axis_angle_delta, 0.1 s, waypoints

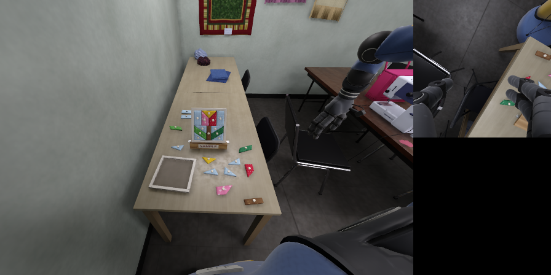R 498 -731 327, 0 0 -100, -8 100 0, 108, tips 0 -70 177, 15 61 178, -15 61 178. Base. Head -17 43. Camera 132 -35 811, 69 -21 -69, -30 -96 -1

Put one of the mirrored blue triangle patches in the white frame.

position: -2.7 2.2 -5.2; rotation: 0.00 0.02 1.00 2.0; gripper: 9.1; thumb: 0.0 0.8 0.0; index: 0.0 -1.2 0.0; middle: 0.0 -1.2 0.0
base: 0.0 0.0 0.0
